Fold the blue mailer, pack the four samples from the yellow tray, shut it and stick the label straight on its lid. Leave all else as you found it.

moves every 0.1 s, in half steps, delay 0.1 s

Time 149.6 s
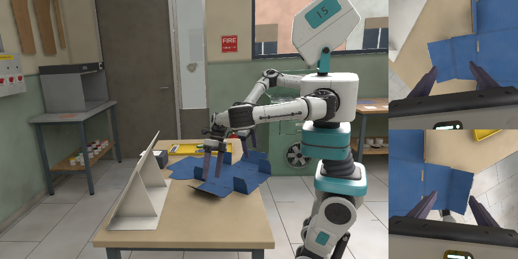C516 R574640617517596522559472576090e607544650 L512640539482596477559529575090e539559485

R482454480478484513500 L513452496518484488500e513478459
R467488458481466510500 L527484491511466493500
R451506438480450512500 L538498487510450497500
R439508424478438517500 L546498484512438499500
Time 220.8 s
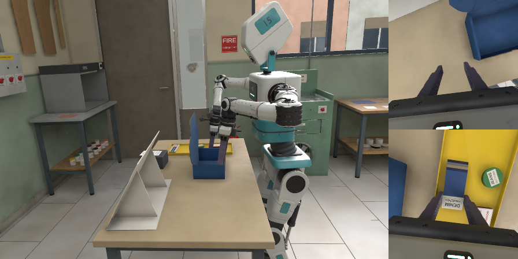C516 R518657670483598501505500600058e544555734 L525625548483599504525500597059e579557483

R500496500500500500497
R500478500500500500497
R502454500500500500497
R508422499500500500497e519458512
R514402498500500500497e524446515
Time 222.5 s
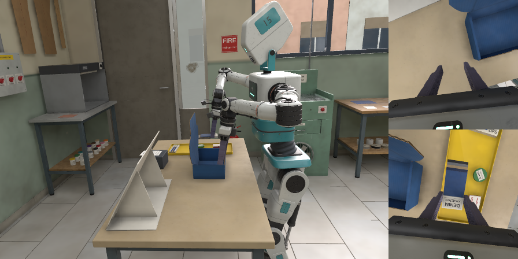C516 R522631669483598501505500600058e549543737 L525625548483599504525500597059e579557483

R527490394500504500497e418476393
R514488383498504500497e424482380
R503490379498504500497e436490379
R492494380498504500497e449502377
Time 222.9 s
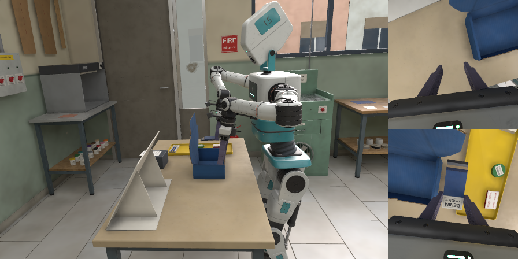C516 R527630646483598502508499600058e533538716 L525625548483599504525500597059e579557483

R488500384e462506383
R488512398498502500500
R490528418
R491550455
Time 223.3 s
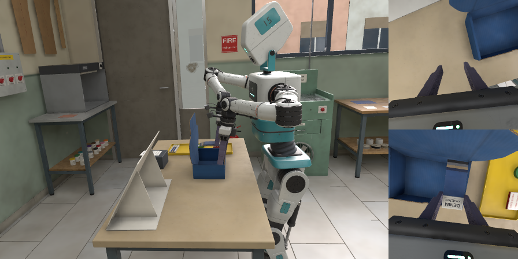C516 R525630622483599503510499599058e524539690 L525625548483599504525500597059e579557483

R492570487
R496580501
R498580504
R496566501
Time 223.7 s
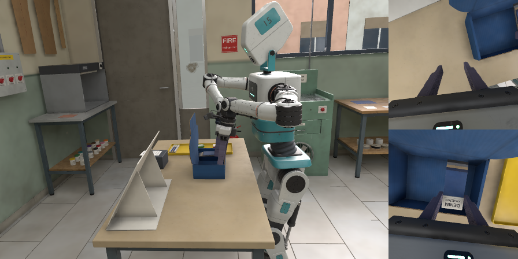C516 R524644616483599502510500599058e521549682 L525625548483599504525500597059e579557483

R494550501e499526492
R494534501e499514492 Le500500500
R496522501500500500513
R498512502
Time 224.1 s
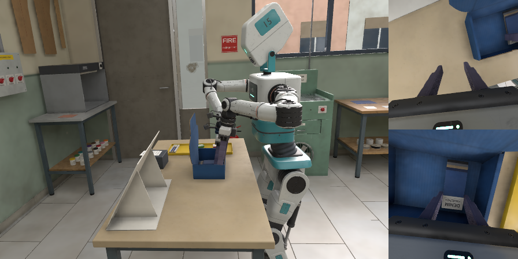C516 R523656616483599502510500599058e521555680 L525625548483599504525500597059e579558483

hold
hold
R502496498
R504478499
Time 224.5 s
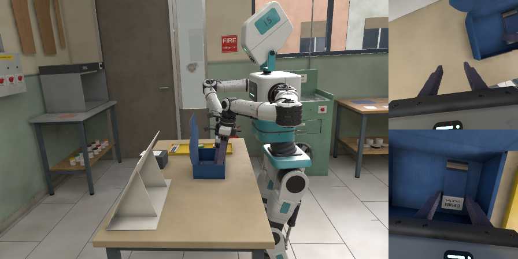C516 R523657616483599502510500599071e521556680 L525625548483599504525500597059e579557483

R508456499
R508428501
R506406499
R504394499
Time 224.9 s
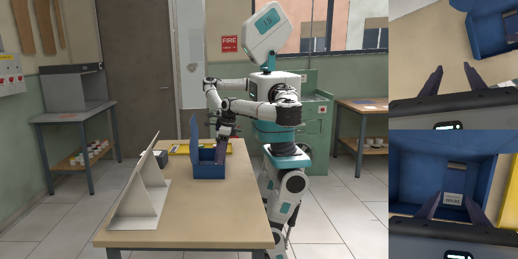C516 R524648616483599502510500599071e521551682 L525625548483599504525500597059e579557483

R501398506500498500497
R481428544502482498497e516454564
R460462584502462496500e525476606
R449482605503454494500e535494629
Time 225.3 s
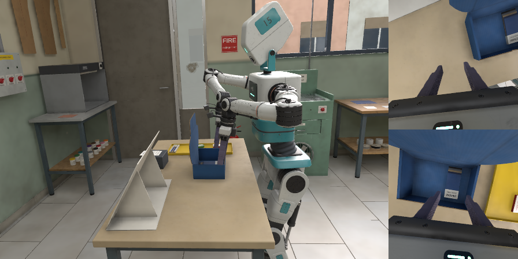C516 R524629617482598501508501600071e524539690 L525625548483599505525500597059e579557483

R448490609503452494497e543506624
R449494607502450496500e551512613
R447500604500450498497e554518599
R443506602500450498500e554520585
